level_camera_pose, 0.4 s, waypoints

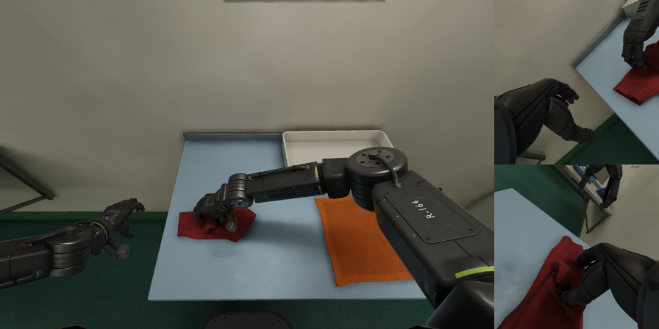R -113 638 288, 0 100 0, -98 0 19, 50, tips 12 8 104, 18 71 106, 3 70 106, -11 71 103, -23 73 92. L -307 571 249, 2 98 17, -7 17 -98, 60, tips 13 -3 104, 18 -76 105, 3 -76 105, -11 -75 103, -22 -75 92. Base. Head 0 52. Camera 674, 0 78 62, 100 0 0
R472660322500600500402500519050t500500500i500500500m500500500r500500500l500500500 L423643312502598517493517402060t500500500i500500500m500500500r500500500l500500500 B500500500 E500500

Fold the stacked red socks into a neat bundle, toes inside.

R480651322500600500402500519052t500499500i500501500m500501500r500501500 L423643312502598517493517402059r500501500l499497499 E499500
